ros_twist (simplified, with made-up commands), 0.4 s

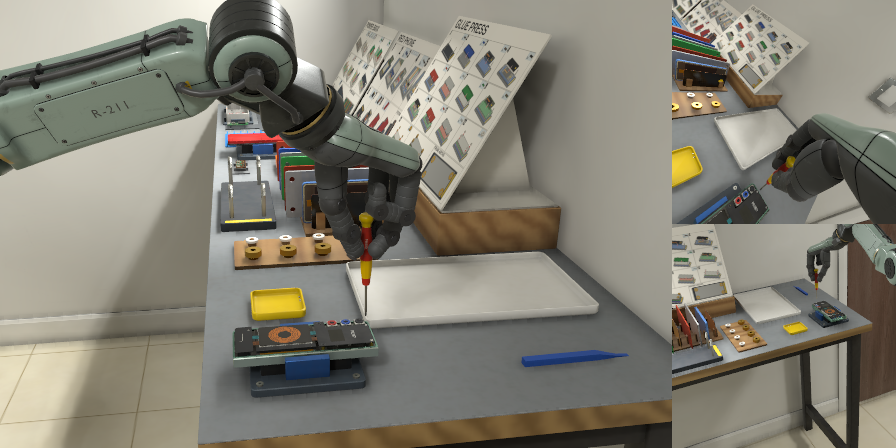R 631 -214 148, 9 7 -99, 99 5 10, 1, tips 21 45 149, 31 67 151, 8 63 150, -14 51 70. Base. Camera 245 -787 425, 49 80 -35, 85 -52 0

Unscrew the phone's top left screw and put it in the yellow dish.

twist: {linear: {x: 0.001, y: 0.005, z: 0.001}, angular: {x: -0.01, y: 0.01, z: -1.09}}
gripper: {position: 0.000}
thumb: {thumb_x: 0.000, thumb_y: 0.000, thumb_z: 0.000}
index: {index_x: 0.000, index_y: 0.000, index_z: 0.000}
middle: {middle_x: 0.000, middle_y: 0.000, middle_z: 0.000}
ring: {ring_x: 0.000, ring_y: 0.000, ring_z: 0.000}
cmd_vel: {linear: {x: 0.000, y: 0.000}, angular: {z: 0.000}}
